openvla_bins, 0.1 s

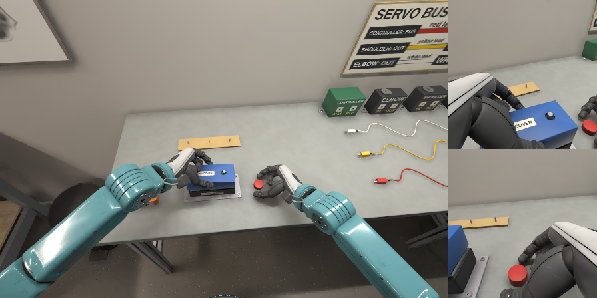R 104 102 633, -69 30 66, 25 -76 60, 30, tips 15 15 125, 15 76 125, 6 43 75. L -39 65 580, 65 43 63, 5 80 -60, 33, tips 15 -13 124, 15 -77 125, 6 -44 63. Base. Camera 1335, 0 -62 -79

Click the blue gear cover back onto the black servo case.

128 128 128 128 128 128 55 128 132 127 128 123 127 128 128 127 128 128 128 128 128 128 46 128 128 128 128 128 128 128 128 128 128 128 128
